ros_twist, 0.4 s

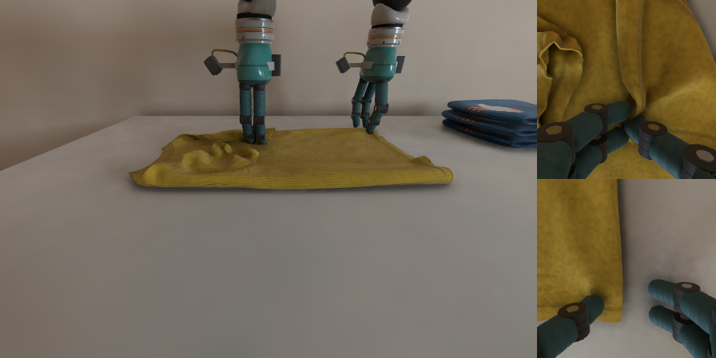R 677 -221 823, 0 0 -100, 100 -1 0, 34, tips 0 -26 146, 12 25 146, -12 25 147. L 588 22 823, 0 1 -100, 99 -13 0, 0, tips 0 7 146, 12 -5 147, -12 -5 148. Base. Head 0 29. Camera 188 0 945, 88 0 -48, 0 -100 0

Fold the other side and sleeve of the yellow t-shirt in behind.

right_twist: {linear: {x: 0.002, y: 0.000, z: -0.013}, angular: {x: 0.00, y: 0.00, z: 0.00}}
right_gripper: {position: 0.034}
right_thumb: {thumb_x: 0.000, thumb_y: 0.000, thumb_z: 0.000}
right_index: {index_x: 0.000, index_y: 0.000, index_z: 0.000}
right_middle: {middle_x: 0.000, middle_y: 0.000, middle_z: 0.000}
left_twist: {linear: {x: 0.000, y: 0.000, z: 0.000}, angular: {x: 0.00, y: 0.00, z: 0.00}}
left_gripper: {position: 0.000}
left_thumb: {thumb_x: 0.000, thumb_y: 0.000, thumb_z: 0.000}
left_index: {index_x: 0.000, index_y: 0.000, index_z: 0.000}
left_middle: {middle_x: 0.000, middle_y: 0.000, middle_z: 0.000}
cmd_vel: {linear: {x: 0.000, y: 0.000}, angular: {z: 0.000}}
head: {pan: 0.00, tilt: 0.00}
